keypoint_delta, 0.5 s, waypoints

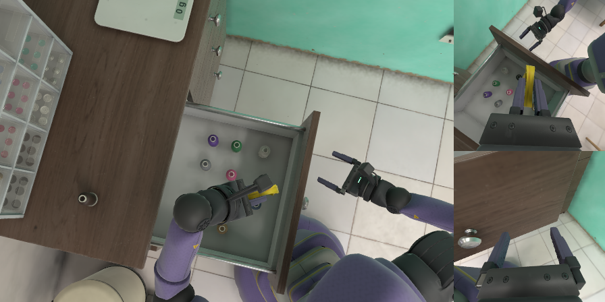R 270 1018 105, -79 39 48, 52 0 86, 68. L 66 791 31, 67 71 20, 28 0 -96, 14. Camera 1098, 0 99 15, 100 0 0

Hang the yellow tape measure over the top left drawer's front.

R500500500 L606504534486500417518500409
